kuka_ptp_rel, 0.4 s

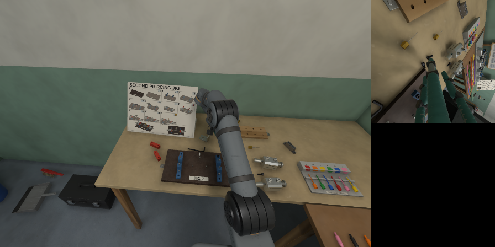R joints -9 -6 56 61 -63 108 -24, 607 -19 69, -25 -57 -78, 28 -82 50, 50. Torso joints 669. Base. Camera 24 177 711, 75 7 -66, 9 -100 0

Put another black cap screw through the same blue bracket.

PTP_REL {A1 -2.98, A2 2.70, A3 11.03, A4 -14.17, A5 -13.84, A6 12.32, A7 -29.47}
